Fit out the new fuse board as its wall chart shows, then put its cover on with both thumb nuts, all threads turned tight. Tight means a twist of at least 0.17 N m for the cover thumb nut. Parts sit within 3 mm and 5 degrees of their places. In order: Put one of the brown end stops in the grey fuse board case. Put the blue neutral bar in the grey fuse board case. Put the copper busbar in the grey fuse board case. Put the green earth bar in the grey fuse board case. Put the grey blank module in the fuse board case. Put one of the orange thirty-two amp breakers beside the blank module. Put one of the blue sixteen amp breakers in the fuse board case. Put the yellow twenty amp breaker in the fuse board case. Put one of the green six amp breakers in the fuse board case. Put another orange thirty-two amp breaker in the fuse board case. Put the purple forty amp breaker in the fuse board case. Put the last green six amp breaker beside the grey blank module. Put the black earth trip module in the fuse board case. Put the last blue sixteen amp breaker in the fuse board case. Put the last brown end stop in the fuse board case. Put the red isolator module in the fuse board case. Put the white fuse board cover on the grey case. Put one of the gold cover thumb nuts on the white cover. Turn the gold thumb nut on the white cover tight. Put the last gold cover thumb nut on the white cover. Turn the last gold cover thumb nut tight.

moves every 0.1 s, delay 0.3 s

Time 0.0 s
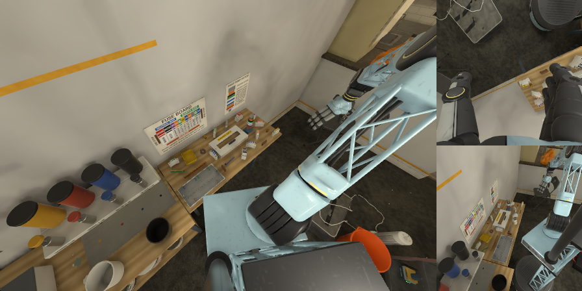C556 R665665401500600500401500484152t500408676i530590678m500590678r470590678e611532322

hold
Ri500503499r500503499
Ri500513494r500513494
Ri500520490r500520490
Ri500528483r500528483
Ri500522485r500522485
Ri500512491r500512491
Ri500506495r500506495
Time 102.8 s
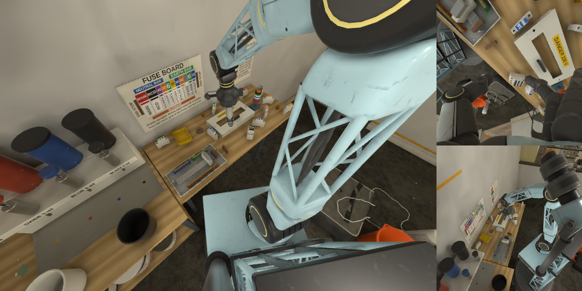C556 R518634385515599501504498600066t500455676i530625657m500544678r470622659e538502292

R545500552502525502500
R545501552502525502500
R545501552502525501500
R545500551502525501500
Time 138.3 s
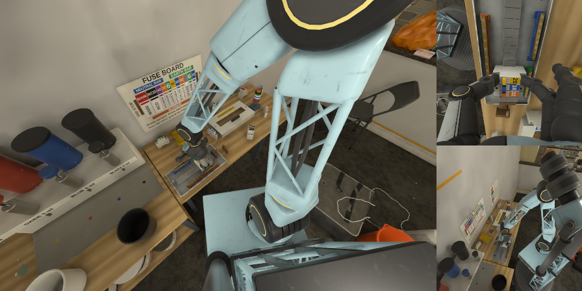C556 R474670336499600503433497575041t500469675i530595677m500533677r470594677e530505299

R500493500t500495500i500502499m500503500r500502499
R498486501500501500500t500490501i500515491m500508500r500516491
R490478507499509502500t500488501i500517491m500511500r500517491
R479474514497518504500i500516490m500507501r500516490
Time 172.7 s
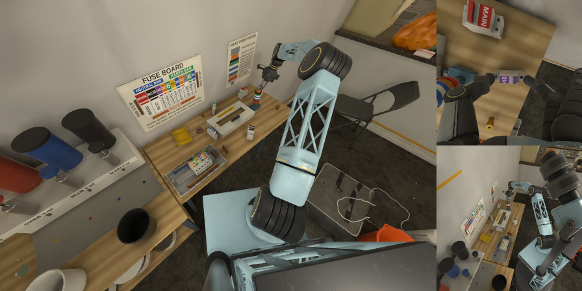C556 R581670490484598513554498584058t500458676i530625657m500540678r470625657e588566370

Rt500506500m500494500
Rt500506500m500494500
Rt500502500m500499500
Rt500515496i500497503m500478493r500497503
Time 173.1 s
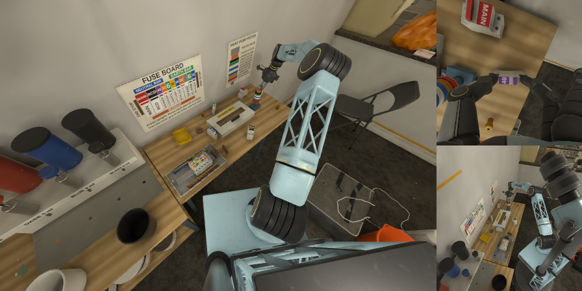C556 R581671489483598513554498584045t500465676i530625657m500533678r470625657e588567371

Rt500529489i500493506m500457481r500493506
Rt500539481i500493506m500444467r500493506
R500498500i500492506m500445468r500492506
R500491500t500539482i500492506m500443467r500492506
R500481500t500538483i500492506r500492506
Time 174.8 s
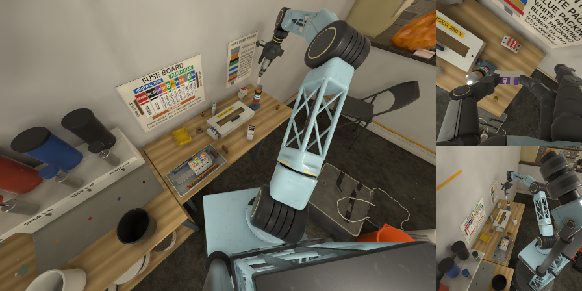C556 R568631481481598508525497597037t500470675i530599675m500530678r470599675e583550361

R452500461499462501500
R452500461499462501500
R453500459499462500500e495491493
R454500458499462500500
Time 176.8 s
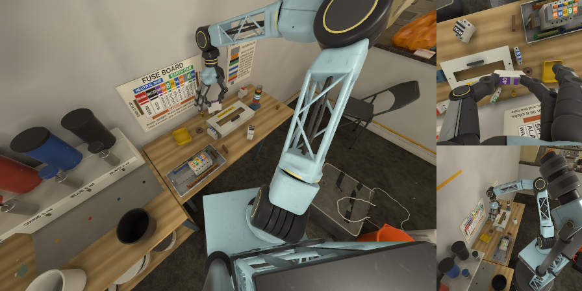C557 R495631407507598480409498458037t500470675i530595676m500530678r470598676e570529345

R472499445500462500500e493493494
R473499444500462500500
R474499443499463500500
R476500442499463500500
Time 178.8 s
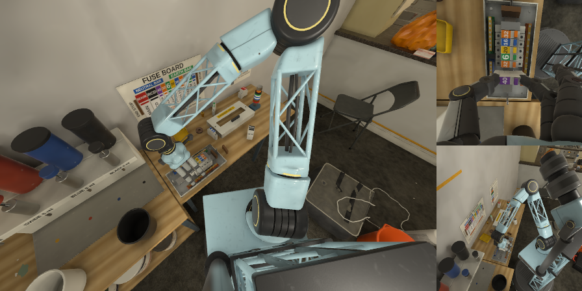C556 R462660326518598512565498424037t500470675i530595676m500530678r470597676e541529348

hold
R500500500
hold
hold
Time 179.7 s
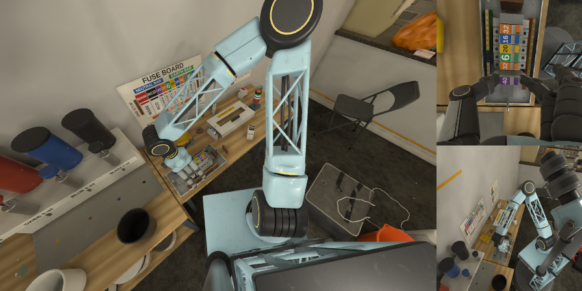C556 R462666326517598512565498424037t500470675i530595676m500530678r470597676e538532351

R500502500
R500502500
hold
R501501498
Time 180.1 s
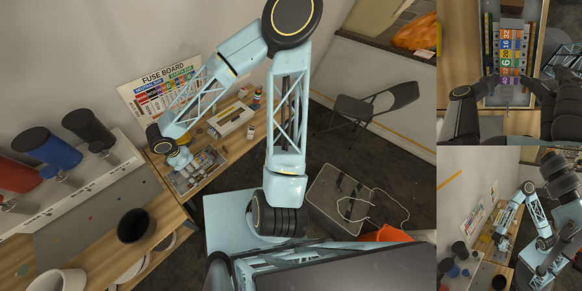C556 R464668328518598511565496424037t500470675i530595676m500530678r470597676e540533353

R501502499
R501503499
R501506499
R501510500
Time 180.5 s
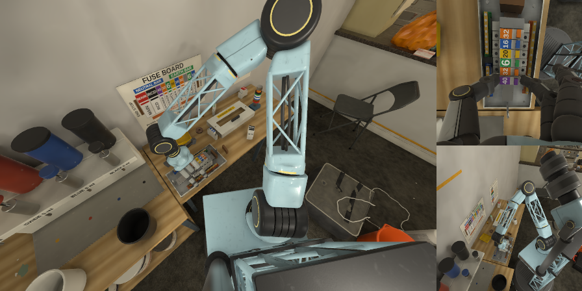C556 R464669328518598511565496424037t500470675i530595676m500530678r470597676e540533353

R502512501
R502513501
R502512500
R502512500
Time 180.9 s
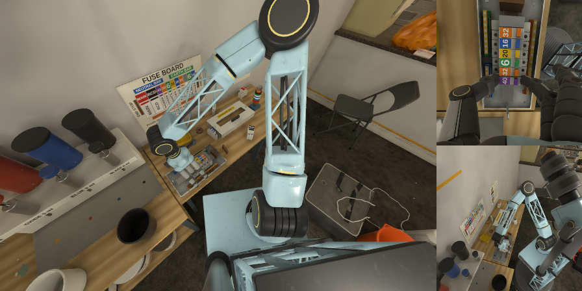C556 R463670328518598511565497424037t500470675i530595676m500531678r470597676e538534353

hold
hold
R501507500500500500500
R501502500501500500500
R500499500501499500500
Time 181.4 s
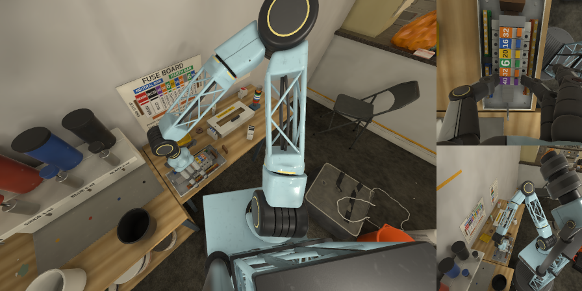C556 R463670328517598512565498424037t500470675i530595676m500531677r470597676e538534353

R500498500501499501500
R500497500
hold
R499497501
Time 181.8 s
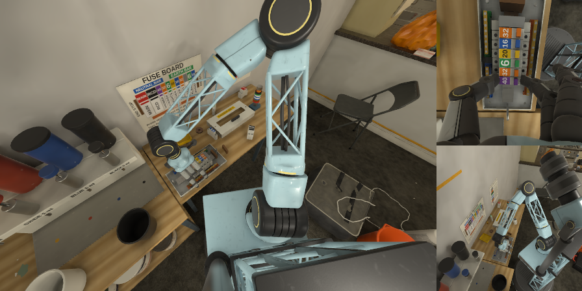C556 R464670328517598513566498425037t500470675i530595676m500530678r470597676e538532352

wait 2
Rt500521493m500468488
R499498501t500499500m500499500
Rm500500501
R500498500t500499500m500499500
R500498500m500499500
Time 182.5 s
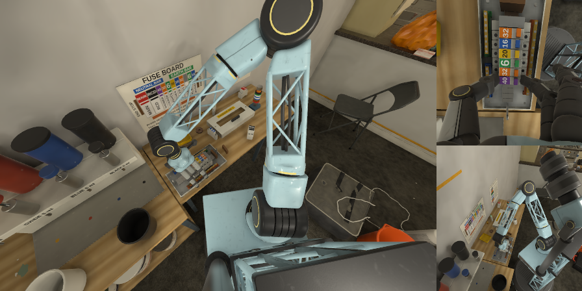C556 R464670328516598513566499425038t500469675i530595676m500531678r470597676e539532351

R500498500500500500500t500499500m500499499
R500492501t500495500i500502499m500503499r500502499
R501484504500501500500t500490500i500515492m500507499r500514492
R505476519498504502500t500488500i500520489m500511499r500517490e526480477
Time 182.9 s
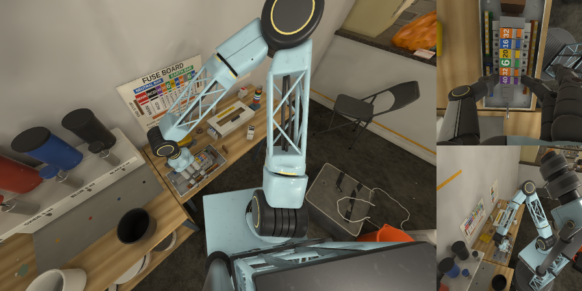C556 R464669328516598513566500425043t500467676i530595676m500534679r470597676e539532351

R511474536496507504500i500520488m500508500r500516490e534470461
R515480551495510506500i500515489m500504500r500512491e535472461
R516488559495512508500i500510492r500509493e536490483
R517496566495513508500e541508506
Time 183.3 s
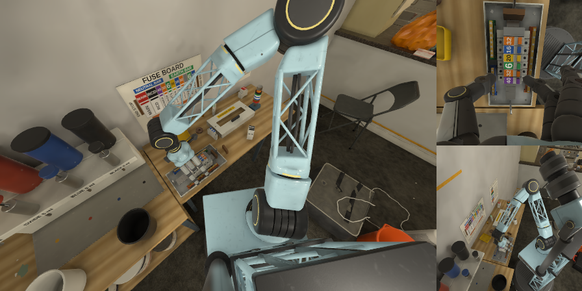C557 R465662333515598511563499422060t500458676i530611668m500542678r470611668e545528347

R519499568495513509500i500505496r500505496e543519518
R519500568496513509500r500505496e542522519
R518500567497514509500
R519501567497514509500i500502498
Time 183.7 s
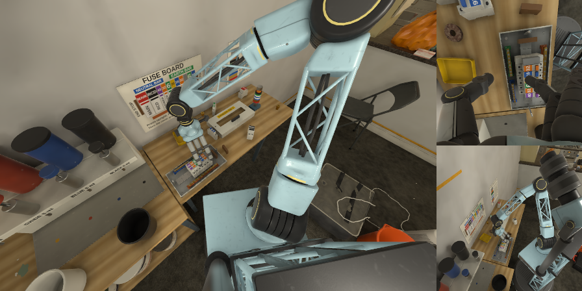C556 R471657357505600501549498413065t500455676i530622659m500544678r470620661e560523339

R519501567497513510500r500502498
R519500567498513510500
R519500567498514510500i500503497r500503497
R518501567499514510500
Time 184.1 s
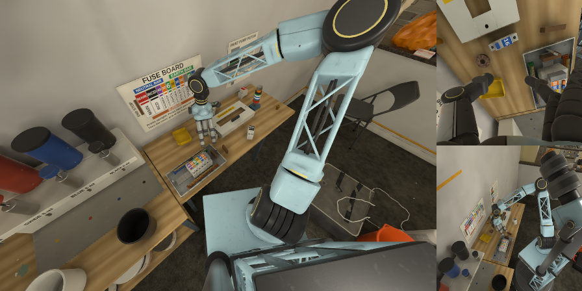C556 R478657385492600495532498405066t500455676i530623659m500544678r470623659e576533347

R518502567500514510500
R518502565500513510500e522532516
R517502563500513510500e520533516
R516506559501512509500e516531515
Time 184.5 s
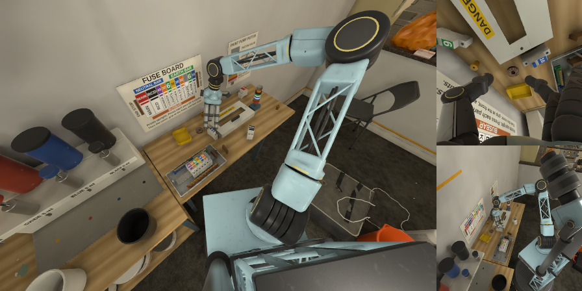C556 R485657413477597494513497401066t500455676i530622659m500544678r470622659e588545355

R514509552502511508500
R508512534502507506500
R504513517501504503500
R499510504
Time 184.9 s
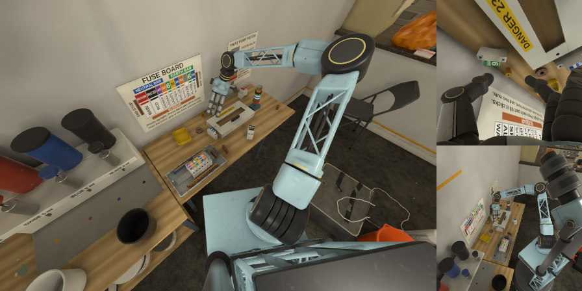C557 R492659439464593499496497400066t500455676i530622659m500544678r470622659e596559362

R498505501
hold
R500500500
hold
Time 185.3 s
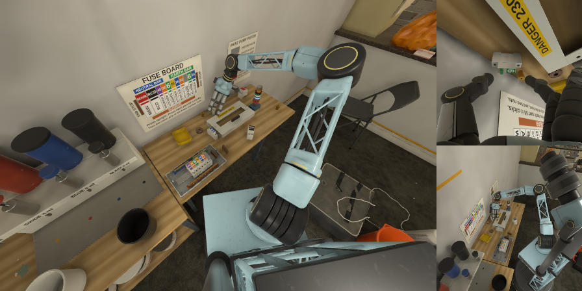C556 R494664446460592501491497400066t500455676i530622659m500544678r470622659e598566365

hold
R499507502t500501500i500502498m500499500r500502498
R497514504500501501500t500505500m500495500
R497518504
R499515502t500505500i500503497m500495500r500503497
R500510501t500505500m500495500
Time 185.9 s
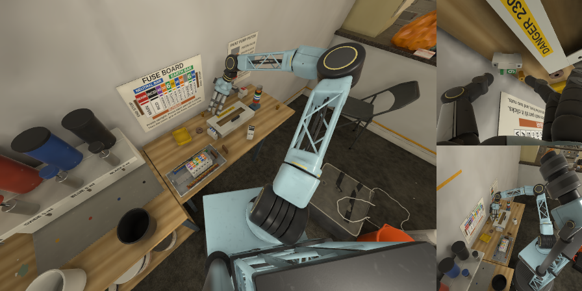C556 R494664447460592502491498400066t500455676i530622659m500544678r470622659e598566366

R500506500t500505500m500495500
Rt500505500m500495500
Rt500505500m500495500
Rt500505500m500495500
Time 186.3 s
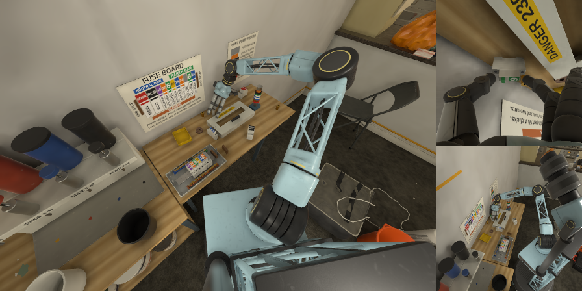C556 R493671448459591502490498401055t500460676i530621660m500538678r470621660e598570368

Rt500505500m500495500
Rt500500501m500495500
Rt500513496i500502498m500479493r500502498
Rt500528490i500499501m500459482r500499501
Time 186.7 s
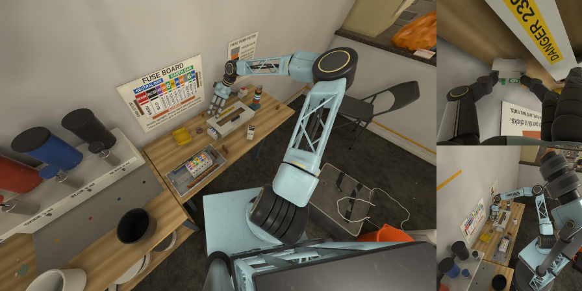C556 R493671448459591502490498401043t500466676i530621660m500532678r470621660e598570368

Rt500540482i500495504m500446469r500495504
R500498500i500493505m500447470r500493506
R500492500t500539482i500492506m500445469r500492506
R500483500i500492506r500493505
R500468500t500538483i500492505r500495503
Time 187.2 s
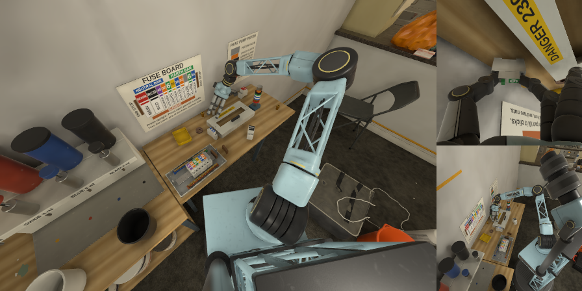C556 R493671447459591502490498401038t500468675i530619663m500529677r470619662e598570368

R500455499i500495503
R500447492500505500500
R499448484500510500500i500496502r500504498e501462472
R498461474500516500500e503461468
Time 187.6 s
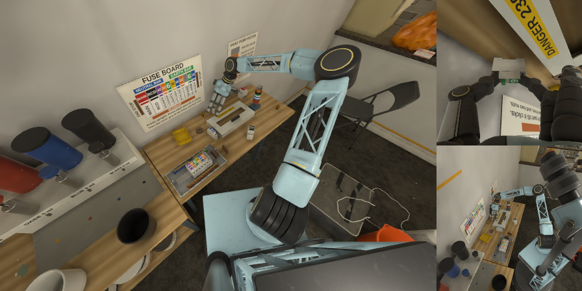C557 R493665447459591502490498401037t500469675i530609670m500529677r470607671e598567366

R498477469500520500500i500495503e500459465
R499487466499522500500i500495502
R498491465500522500500r500499500
R498496466500522500500
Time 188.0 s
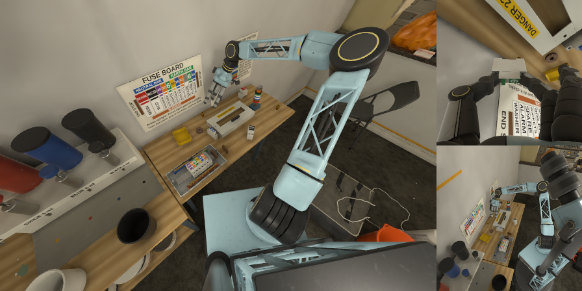C556 R493645442460591508477498403037t500469675i530603672m500529677r470606672e598552356

R498499466499522500500i500496502r500498501e479462463
R498500465499522500500r500495503e480467465
R498500463500524500500e475467462
R497499460500526500500e466465458
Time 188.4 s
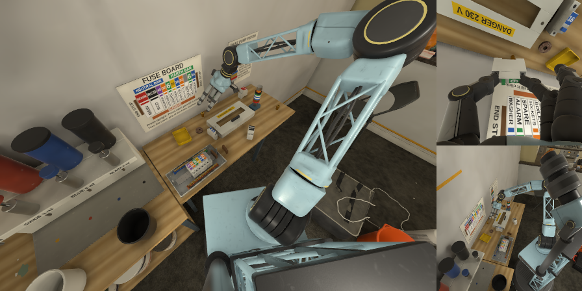C556 R492641428464591521447498415037t500469675i530598675m500529677r470606671e592532339

R497499458499527500500e461466457
R497500459499527500500e458470457
R497500459499527500500e458474458
R496500459500527500500e459479459
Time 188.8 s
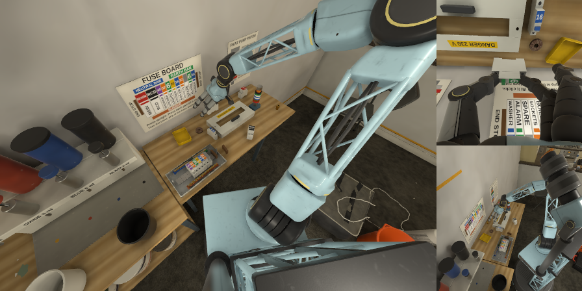C556 R492641413473591532421498439037t500469675i530595676m500529677r470602674e581518322

R497499459500527500500e458482459
R497500458499528500500e456485458
R496500453499532500500e457489457
R495500449499535499500
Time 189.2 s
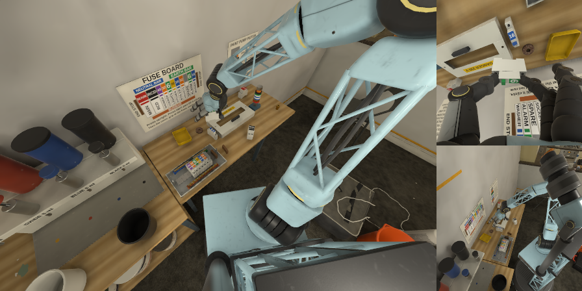C556 R491641396487591540404497473037t500469675i530595677m500529677r470601674e563506304

R496500447499536499500
R496500448499535500500
R496505453499532500500
R497512459499529499500
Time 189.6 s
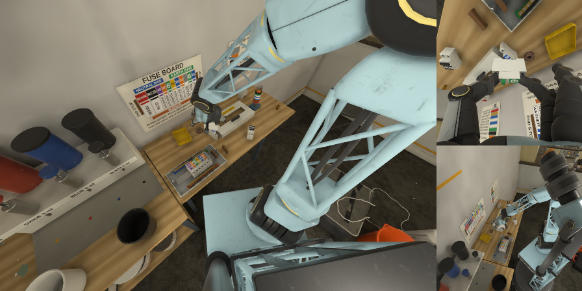C556 R490641377505591542402497518037t500469675i530595677m500529677r470601674e546501286

R498520467499524499500
R498527476499517500500e505511557
R498533483499512500500
R499537491498507500500
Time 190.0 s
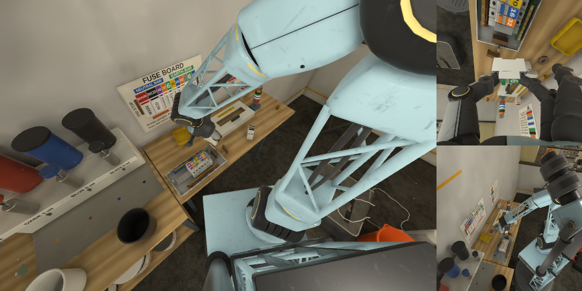C556 R489643357523590536420497560037t500469675i530595677m500529677r470601674e542501285

R499538495
R500530498
R500521500
R500511500
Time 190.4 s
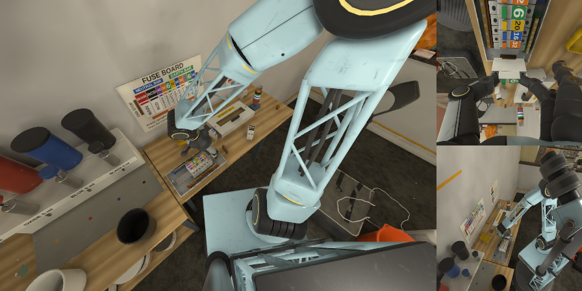C557 R489656349530591530433497574037t500469675i530595677m500529677r470601674e541506307

R500505500
hold
hold
hold
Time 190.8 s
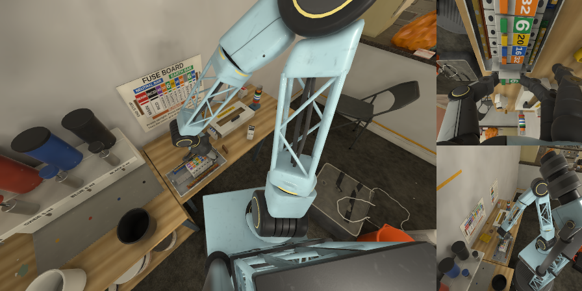C556 R489666349530591529433498574037t500469675i530595677m500529677r470601674e538511320

R497501497501500501500
R495503494e496502504
R495504495501500501500e496504507
R498505498e497504507
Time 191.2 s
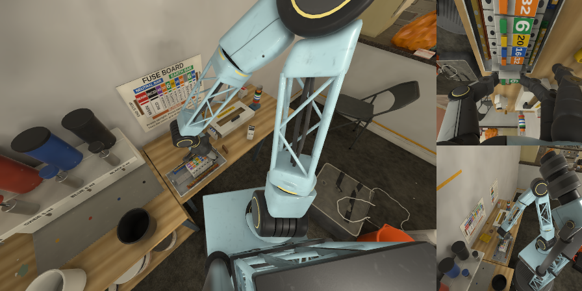C556 R489666349530591529433498574037t500469675i530595677m500529677r470601674e538511320

hold
R500502500
hold
R500502501
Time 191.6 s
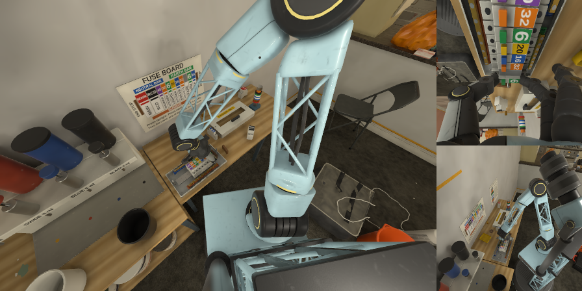C556 R487668347529591530433496574037t500469675i530595677m500529677r470601674e536513322

R499502501
R499503501
R500507501
R501511501
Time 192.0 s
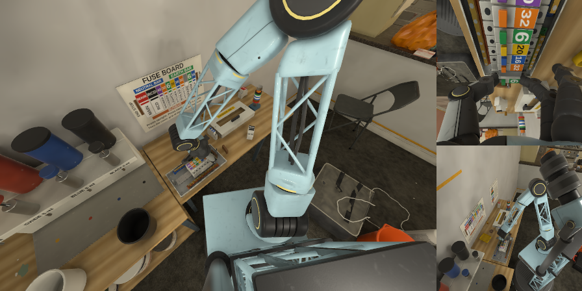C556 R487669348528591530433496574037t500469675i530595677m500529677r470601674e536513323

R501512501
R501512502
R501513502
hold
